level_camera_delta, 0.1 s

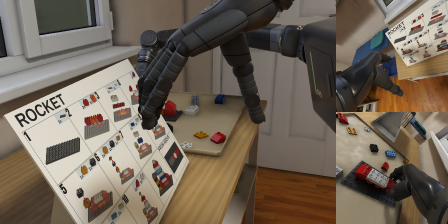R -91 352 1158, 0 100 -2, -33 -2 -94, 25, tips 14 25 124, 24 66 125, 5 66 125, -10 43 56, -22 41 51. L 37 127 364, 0 100 0, 100 0 -10, 96, tips 15 12 123, 21 -106 124, 4 -106 125, -13 -107 122, -28 -104 102. Base. Camera 406, -1 32 95, 100 3 0

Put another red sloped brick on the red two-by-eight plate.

R500511499500500500485t503532488i498484495m500484494r500499500l500500500 L500500500500500500500 B500500500
